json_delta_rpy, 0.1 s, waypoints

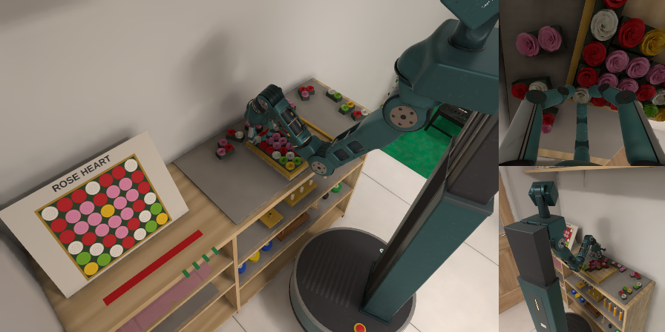R 518 -77 823, 0 1 -100, -83 56 0, 25, tips 0 -21 152, 18 10 152, -18 11 152. Base. Camera 129 765 1731, 29 -58 -76, -89 -45 0

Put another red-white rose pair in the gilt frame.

{"arm": {"position": {"x": 0.2, "y": 0.0, "z": -5.9}, "rotation": {"roll": -0.1, "pitch": 0.0, "yaw": 0.0}, "grip": 0.07, "thumb": {"thumb_x": 0.0, "thumb_y": 16.5, "thumb_z": -7.5}, "index": {"index_x": -19.0, "index_y": -12.0, "index_z": -10.9}, "middle": {"middle_x": 20.0, "middle_y": -13.5, "middle_z": -12.0}}}
